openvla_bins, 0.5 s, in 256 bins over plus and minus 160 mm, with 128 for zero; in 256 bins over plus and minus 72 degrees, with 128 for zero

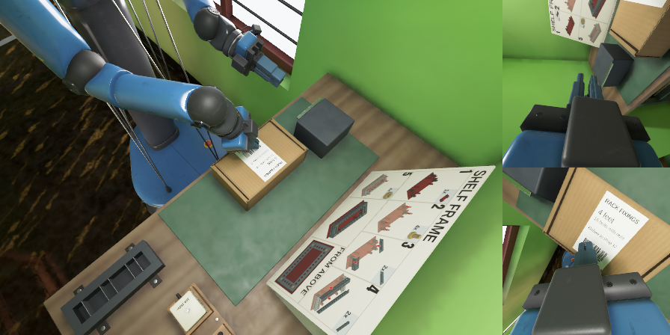R 3 -61 739, 38 24 89, -4 97 -24, 2. L 68 -225 725, 79 62 -1, -18 25 95, 12. Base. Camera 730, 1 -43 -90

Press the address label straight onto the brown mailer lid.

128 123 117 128 128 128 16 128 128 128 128 128 128 33 128 128 128
